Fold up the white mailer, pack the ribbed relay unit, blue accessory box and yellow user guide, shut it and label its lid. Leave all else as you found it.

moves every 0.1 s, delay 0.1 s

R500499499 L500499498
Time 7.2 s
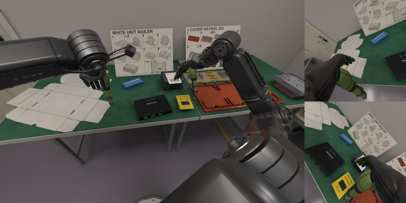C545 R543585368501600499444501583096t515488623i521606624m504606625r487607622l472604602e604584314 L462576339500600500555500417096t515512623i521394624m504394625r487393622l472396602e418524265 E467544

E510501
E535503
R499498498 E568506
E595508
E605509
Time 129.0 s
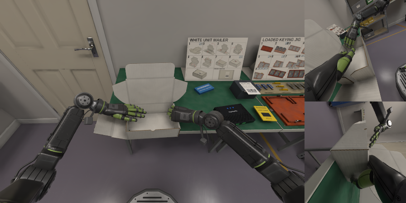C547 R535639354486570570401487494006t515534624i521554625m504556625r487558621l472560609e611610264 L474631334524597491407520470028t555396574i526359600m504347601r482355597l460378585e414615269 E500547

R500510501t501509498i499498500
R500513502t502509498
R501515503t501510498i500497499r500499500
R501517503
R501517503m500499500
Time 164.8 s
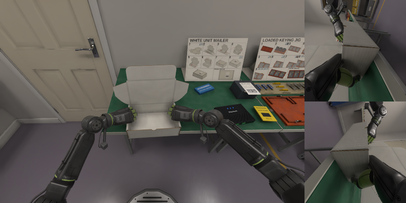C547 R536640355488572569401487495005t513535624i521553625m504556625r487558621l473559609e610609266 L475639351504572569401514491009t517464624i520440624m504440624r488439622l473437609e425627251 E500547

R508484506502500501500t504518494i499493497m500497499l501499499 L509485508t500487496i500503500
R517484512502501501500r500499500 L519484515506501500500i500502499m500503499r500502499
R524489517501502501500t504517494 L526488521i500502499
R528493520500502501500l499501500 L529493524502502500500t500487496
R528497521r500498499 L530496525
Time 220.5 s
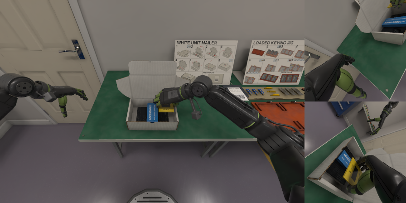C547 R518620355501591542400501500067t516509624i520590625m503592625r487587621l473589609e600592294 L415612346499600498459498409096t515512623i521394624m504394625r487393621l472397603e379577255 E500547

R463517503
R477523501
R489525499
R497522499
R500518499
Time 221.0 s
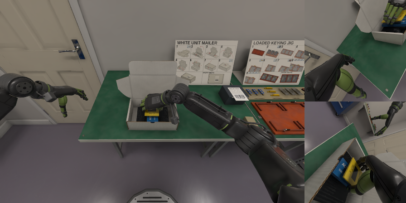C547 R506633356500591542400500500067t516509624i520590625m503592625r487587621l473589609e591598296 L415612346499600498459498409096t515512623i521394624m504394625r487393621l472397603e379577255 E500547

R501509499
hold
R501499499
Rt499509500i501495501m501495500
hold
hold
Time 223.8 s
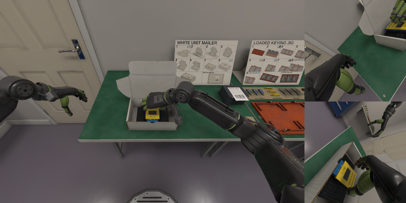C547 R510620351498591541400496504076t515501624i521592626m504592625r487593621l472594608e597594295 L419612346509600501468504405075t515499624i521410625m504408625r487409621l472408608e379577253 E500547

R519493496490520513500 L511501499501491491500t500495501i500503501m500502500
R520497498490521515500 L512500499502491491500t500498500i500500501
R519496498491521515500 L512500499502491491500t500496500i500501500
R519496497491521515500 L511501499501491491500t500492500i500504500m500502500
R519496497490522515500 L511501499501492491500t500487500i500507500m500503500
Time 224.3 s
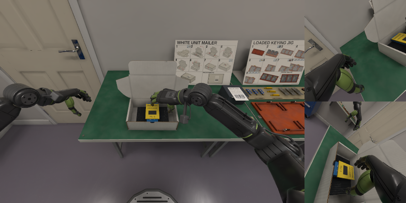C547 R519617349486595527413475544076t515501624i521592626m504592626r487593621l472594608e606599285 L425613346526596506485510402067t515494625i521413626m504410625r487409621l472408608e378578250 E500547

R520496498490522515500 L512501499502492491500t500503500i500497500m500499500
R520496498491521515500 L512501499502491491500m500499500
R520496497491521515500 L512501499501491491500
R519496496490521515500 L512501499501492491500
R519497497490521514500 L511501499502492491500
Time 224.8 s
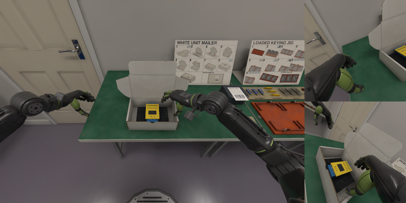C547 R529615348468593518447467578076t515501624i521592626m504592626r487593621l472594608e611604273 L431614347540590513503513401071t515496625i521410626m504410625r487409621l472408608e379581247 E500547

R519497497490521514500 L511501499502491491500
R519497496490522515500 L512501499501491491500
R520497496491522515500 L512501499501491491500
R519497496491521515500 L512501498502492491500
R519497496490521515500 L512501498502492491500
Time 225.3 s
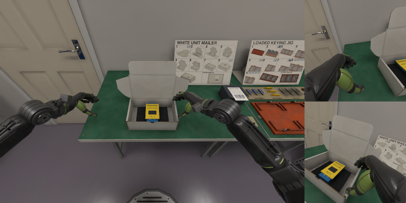C547 R538614346451585518492474596076t515501624i521592626m504592626r487593621l472594608e611610262 L438614347552582524522514403071t515496625i521410626m504410625r487409621l472408608e381588245 E500547

R519497496490521514500 L512502499501491491500
R521498496491521514500t500502500i500501500r500498500l500498501 L512502499501491491500
R524499497493520514500t500507501i500499500m500498500 L512502499501492491500
R534503499497518513500t500502500i500501500m500499500 L512501499502492491500
R546508502502516511500t500505500i500498500m500498500 L512501498502491491500
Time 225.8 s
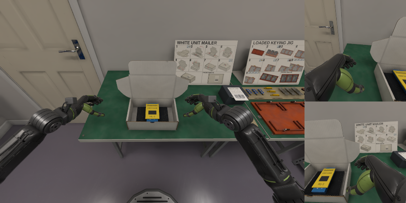C547 R554614346438572531536492593071t515505625i521592626m504591626r487591621l472592608e610616251 L445616347562570536541511409071t515496625i521410626m504410625r487409621l472408608e388600242 E500547

R546507511505514509500t500500499i500497500m500497500r500498500l500499501 L510499507502491492500m500501500r500502500l500502501
R533500526505512507500 L507494523502491494500t500495500i500502500m500502500
R517493540505511506500t500499500i500497500 L503491539503491495500t500499500i500500499m500501500
R507489550504510505500r500499500 L499488549503491495500t500494500i500503500m500502500
R502486554504510504500 L498487553503490495500t500499500i500501500m500501500
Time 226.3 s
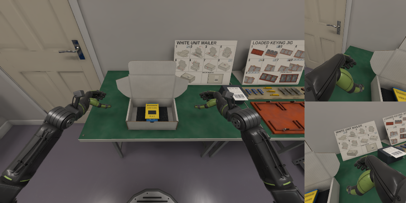C547 R566612363437561548555490583067t515506624i521588626m504588626r487589621l472591609e604619254 L447612363562562549555510417067t515494625i521411625m504412625r487411621l472410609e401612253 E500547

R501484554504510503500 L498485553504490496500t500501500m500500499
R501484552504510504500 L499485552504490496500m500499500
R501484551504510504500 L499485551504490496500e530496542
R500488539503508503500 L500488539503492497500
R499493518 L499493518
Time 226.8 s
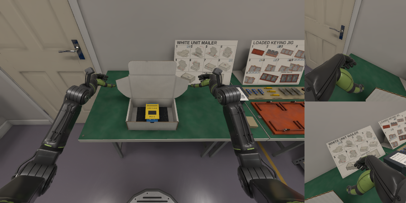C547 R567606390443554562569490572067t515506624i521588626m504588626r487589621l472591609e589617275 L446605390557554562569509428067t515494625i521412625m504412625r487411621l472410609e416613274 E500547

R499497503
L500498497
hold
R500499499
hold
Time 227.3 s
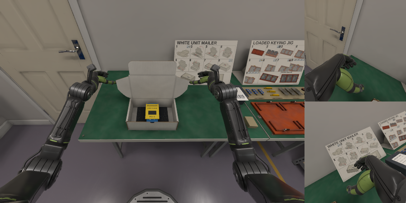C547 R566605392443553563569490571067t515506624i521588626m504588626r487589621l472591609e588617276 L446605391557553563570510429067t515494625i521412625m504412625r487411621l472410609e417613275 E500547

L499500501
hold
hold
hold
R492499492 L508498492
R484499485 L516498485
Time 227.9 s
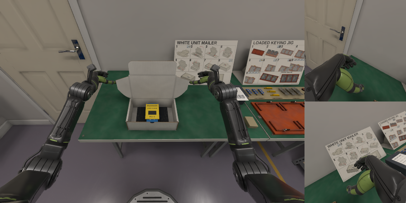C547 R566605391443553563569490571067t515506624i521588626m504588626r487589621l472591609e588618275 L446605391556554563570510429067t515494625i521412625m504412625r487411621l472410609e417613275 E500547

R485498481 L515498481
R491498480 L509498480
R494499479 L506499479
R494499480t500499500 L507499480
R492500481 L509500481t501503499
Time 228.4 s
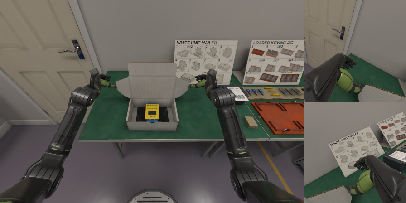C547 R561605380444553563569490571063t514510624i521588626m504588626r487589621l472591609e586622269 L452605381556554563570510429064t513490625i521412625m504412625r487411621l472410609e418618269 E500547

R490501481t502494500 L511500481t502505499
R487501482t502492500 L514501481t503508499
R485502483t503490500 L515501483t504508500e504506492
R484502485 L516503484t504507500
R484501487500499500500t502500500i500497500m500496500r500496500l500496501e496504494 L517503487500502501500t502499500i500503500m500504500r500504500l501503500
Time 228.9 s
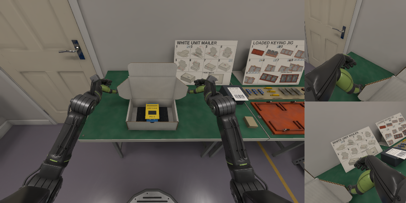C547 R556605372443553563569490571067t515506625i521588626m504588626r487589621l472591609e583626263 L456605372557553563570510429068t514494624i521412625m504412625r487411621l472410609e419621263 E500547

R482498493499490496500t500503500 L519498493499511505500t500494500i500502500m500501500
R482494499499480492500t500503500i500497500m500495500r500495500l500494500 L519494500499520508500t500489500i500504500m500502500r500505500l500504500
R482491503499475490500t500503500i500497500m500496500r500496500 L518491503499524509500t501485499i500507500m500504499r500504500l500503500
R483492503499473491500t501503500i500497500 L518492502499526509500t502487499i500508500m500505500
R484494502501473494500t502500500i500500499m500499500 L516494501501527506500t502491499i500509500m500507500
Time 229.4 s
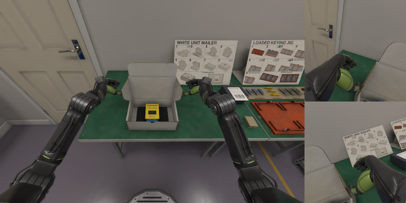C547 R546604370434562543544484589056t513512625i521584626m504582626r487582621l472583609e596617269 L467603370566562543544515412046t514479623i521419625m504416625r487417621l473416609e409611269 E500547

R486496501503473498500t503504500i500497500m500497500r500497500l500498500 L514497501503528502500t501509501i500501500m500504500r500503500l500503500
R486498500503472501500t503509499i500495499m500495499 L513498500503528499500t502514502
R487498501502472502500t503510499i500493500m500495499 L513498501502527498500t502517502
R488499502501473503500t503498500i500498500m499500500 L513499501500527496500t503513501
R489499501500475505500m500502501 L513499501499526495500t503509500
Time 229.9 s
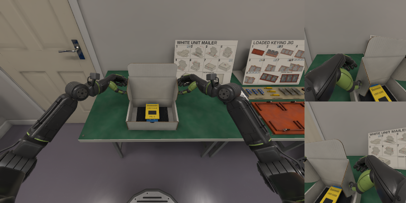C547 R538603370422562508494480598041t513521624i521577625m504577625r487579621l472582609e604606279 L474603370578563508494520402050t513486624i521422625m504421625r488420621l473419609e403599278 E500547

R492498499500484504500t503492501 L509498499500516496500t503505500
R496497498500494502500m500501500 L503497498501506498500t504501500
Rt503497501 Lt504498500
Lt503497500
R500500497502500500500t502504500i500498500m500497500r500497500l500497500 L501499497501500500500t501495500i500503500m500503500r500503500l500503500
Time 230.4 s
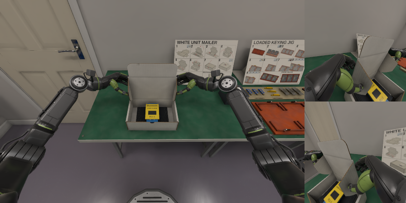C547 R535602369420559492475480595051t514512625i521578625m504579625r487579621l472582609e602604282 L477603369580559492475520405055t515491624i521422625m504421625r488420621l473419609e406599281 E500547

R500505489509497501500t501505500m500498500 L501504489508503499500t500494500
R500509479516493502500t501509499i500496500l500497500 L501508479516507498500t500494500m500503500r500503500
R501512473522493503500t500512498i500494499m500498499r500495500l500495500 L500512474522508496500t500494500
R501513473525494506500 L499514474525506493500t500495500m500501500r500502500l500501500
R501517475524495507500t501510498i500491499m500496499r500495500l500495500 L499517475524505492500t501495500i500501500r500501500
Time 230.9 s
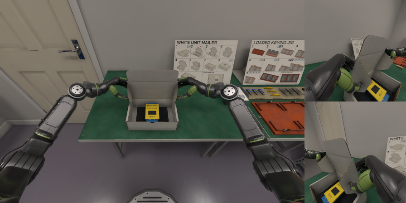C547 R536606361418557500469455584041t514521624i521578625m504576625r487574622l472576609e600614270 L477606362582557499469545416047t514486624i521423626m504425625r488424621l473422609e408610270 E500547

R502518478522495507500m500497500r500497500 L498518478522505493500t501498500r500505500l500505500
R502516483517496506500t501498501i500498500m500503501r500504501l500504501 L498515483517505494500t501500500m500499500r500502500l500503500
R501513487511497505500t501483502i500510500m500514501r500514501l500515500 L498510488511504496500t501501500i500500499m500497500r500497500l500498500
R501507490506499505500t501475502i500517500m500518501r500517501l500521498 L498504494506502498500t501501500i500499500m500496500r500493500l500493500
R501503493502501504500t501477500i500517500m500515500r500514500 L497500497t501501500
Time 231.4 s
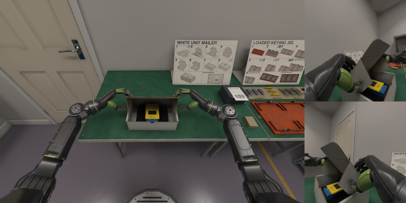C547 R536614353412545510471428563051t514516625i521581626m504583626r487580623l472584610e592623261 L476613353588547510469571437048t514484624i521421625m504423625r488425622l473423609e416619262 E500547

R500500495500502503500t501483499i500509500r500511499l501507498 L496498498t501501500
R500500496500502503500t500494499 L496497498
R501500496500502504500t499500500l500501500 L496497499
R501500495500502504500t500503500 L495497499i500503499
R501500495500502503500 L495496500
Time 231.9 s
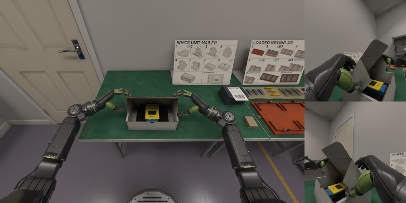C547 R536615351409539514478426564081t515498624i521594626m504594625r487594622l472595607e589625257 L474613353588546510469572438050t515485624i521419626m504421625r488421621l473419609e415619262 E500547

R501499496500502503500 L496496499i500503499
R501499496500502503500 L496497499
R501500495500502503500 L496497499i500502500
R501500495500502503500 L496497499
R501500495500502504500t500499500m500501500r500501500l500502499 L496496499t500494500i500500501m500505500r500506500l500505500
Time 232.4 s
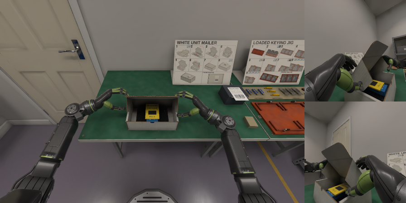C547 R537615349408534517485425565080t515500624i521595625m504594625r487594622l472594607e587627253 L472612353588546510469572438049t515485624i521422625m504421625r488421621l473419609e414618262 E500547

R501500495500501503500 L496494498501501502500t500488500m500511500r500512500l500511500
R500500496500501502500 L497491497503503505500t500488500i500498500m500512500r500512500l500511500
R499499497500501502500i501496500 L498485496507507512500t500490500m500511500r500507500l500510500
R497499497 L499478494511510518500t500499500i500505500m500499500r500501500l500501500
R496499498i501495500 L500475493513512521500t500498500i500505500m500503500r500503500l500503500
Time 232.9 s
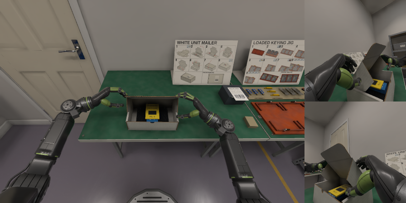C547 R537615348407530520490425565082t515499624i521597625m504595625r487595622l473594608e585628251 L470607352582557507456571446030t515472624i521420625m504435625r488433622l472432609e408612267 E500547

R496500498 L500475492514513522500t500498500i500512500
R495500498i500495501 L500475492514513522500i500512500
R495500498t500506500i500495501m500495500r500496500l500495502 L502476492513512521500t500496499i500501500m500501500
R495500499i500496501 L512478491510509518500t500497500i500504500m500504500r500505500l500505500
R496500499t500506500m501500500r500496500 L524481491506505515500t500497500i500505500m500505500l500506500
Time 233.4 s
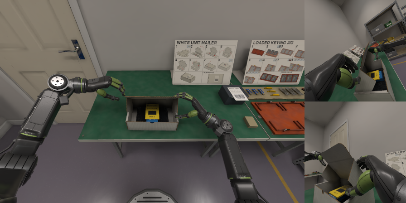C547 R535615348406529520491425565078t515502624i521595625m504593625r487593622l473591609e584629250 L470595349555583509420555476020t515469624i521432625m504436625r488436622l472434609e402599278 E500547

Rt500502500m501500500r500495500 L538484491502502511500t500498501i500511500m500505500r500505500
Rt500505501i500495501m500498500 L548485491500499508500t500497500i500506500m500503500
Rt500509501i500492501m500496500r500499500l500501500 L552486491499497506500t500499500i500501500m500501500
Rt500510500i500492501r500499500 L554486491499497505500t501491498i500502499m500501500r500504500l500504500
Rr500499500 L555486492499497505500t502487497i500503499m500502500r500504500
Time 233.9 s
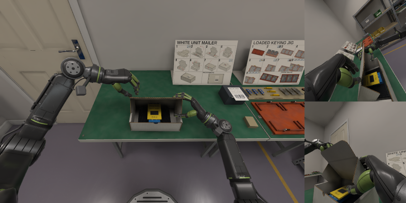C547 R535615348407529520491425565067t515509625i520592625m504591625r487589622l473589609e584629251 L491588345538592510411540477022t513478626i521440626m504442625r488442622l472440609e411593291 E500547

L555487491499498504500t504476496m500501499
Rr500499500 L539492493499499501500m500501499
Rr500499500
L504501499500500498500t505478496i500501499m500501500r500496500l500496500
Lt501493498i500502499
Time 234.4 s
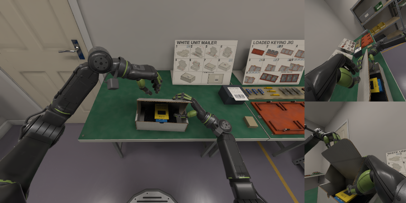C547 R534615347406529519490425565065t516508624i521588626m504590625r487587622l473589609e583629251 L508584342532594510409533474003t515462623i521444625m504444624r488446622l472443609e419589298 E500547

Lt500504501i500498501m500499501r500497500
Lt500501500i500500501m500499500
R499498498 L500499498t500506502i500497501m500499501
R498498498 Lt500499500i500500499m500501500
L499498498t500495499i500502499
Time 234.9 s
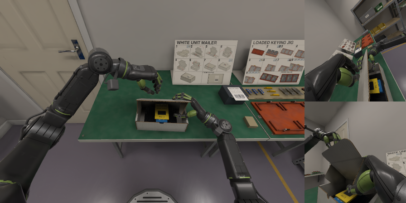C547 R534615347406530519490425566065t516508624i521588626m504590625r487587622l473589609e584629250 L508584342533594510410534474005t515462623i521443625m504443625r488442622l472440609e419590298 E500547

R498499499 Lt500501501i500500501m500499500
hold
hold
L521503495500501500500
L544507490500502500500
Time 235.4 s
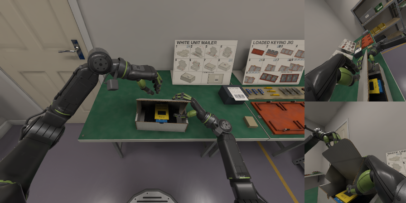C547 R534615347406529519490425566065t516508624i521588626m504590625r487587622l473589609e584629251 L509584342533594510410534474006t515463624i521443626m504442625r488442622l472440609e421590299 E500547

L552508487500503500500
L546509486
L527512484501498498500
Rt498507500i500499500r500499500 L508517481502495496500
L497522481502492494500t502501500
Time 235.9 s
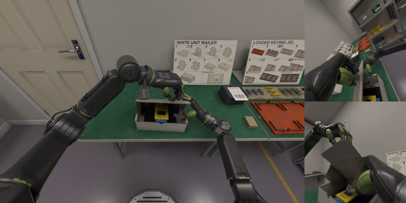C547 R533615347406530519490425565065t516508624i521587626m504590625r487587622l473589609e583629250 L530590335534593510410536475005t513462624i521442626m504442625r488442622l472440609e432595300 E500547

Rl500499500 L496526482501491493500
Rt501508500i500499500l499501500 L498528483501491494500t504505501
Rt502512500i500495500m500496500r500499500 L498529484502490495500t504508503
L499527486503490495500t504510503
Rt501496500i500501499r500501500 L499517491502494496500t503510503
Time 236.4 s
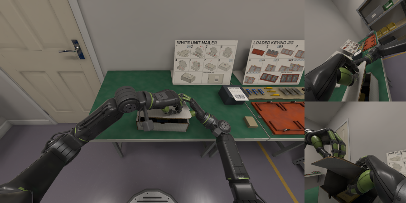C547 R533615347406529520490425565057t515514625i521584626m504588625r487586622l473589609e583629250 L530602328542588520420547462003t515460623i521442626m504442625r488442622l472440609e428611285 E500547

Rt500491500r500501500 Lt502508502
Rt500491500 Lt503508502
R499499499500500500500t501496500l500501500 L499499499500500500500
Rt502499500 Lt502508502
Rt503501500
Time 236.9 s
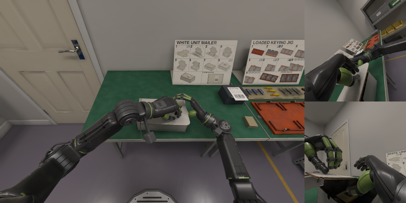C547 R533615347406529520491424565067t513504624i521586625m504586625r487586622l472590609e583629250 L530604327544587523423550460007t516464624i521442626m504442625r488442622l472440609e428612283 E500547

Rt503503500l500499500
Rt503504500l500498500 Lt501505501
Rt503505500
Lt500504501
Rt502505500 L498504497500499500500
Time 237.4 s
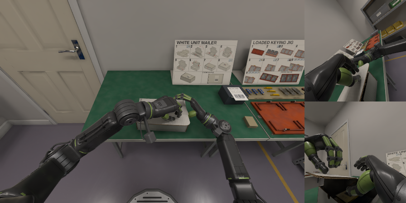C547 R533615347406529520491425565066t515505624i521586625m504586625r487586622l473588609e583629250 L530604327544587523423550460008t516466625i521442626m504442625r488442622l472440609e428612284 E500547

L497510494500497498500t500503501
L499518495501494496500
Rt501504501 L504526498503490494500t500504501
L508528503505488493500
Rt503505501 L509527511505488494500
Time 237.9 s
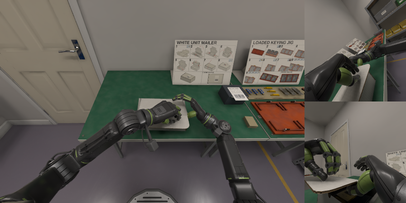C547 R534616347406529520491424565065t514506624i521586625m504586625r487586622l472588609e583629250 L532611326547582531432557454006t515464625i521442626m504442625r488442622l472440609e431622271 E500547

L506521513503491496500
L503513507t501506501
Rt506504501
Rt507504501
hold
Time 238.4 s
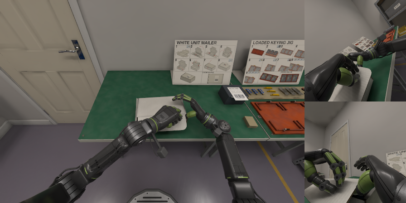C547 R534616348406528520491424564063t512508624i521586625m504586625r487586622l472588609e582629251 L534616330548578539440562450005t516462624i521442626m504442625r488442622l472440609e435625266 E500547

Rt508504501 Lt500507502
Rt508504501 L499504500t500508502
Rt509503501 L499498498t499508502
L499490498
Rt506503500 L498481500499503502500t500508502
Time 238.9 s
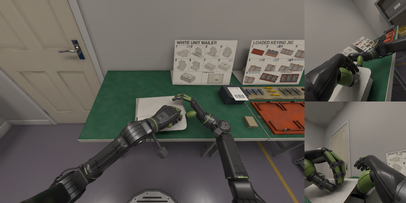C547 R534615348406528519491424564062t517509625i521586625m504586625r487586622l472588609e582629251 L534614330548579539440562450006t515464624i521442626m504442625r488442622l472440609e436625266 E500547

L496473503497506505500
Rt502502500 L493463509494510509500
Rt499500500 L491455513493513511500t500503501
Rt495497500 L488454516493514512500t500498500
L484457519494513511500t500495499
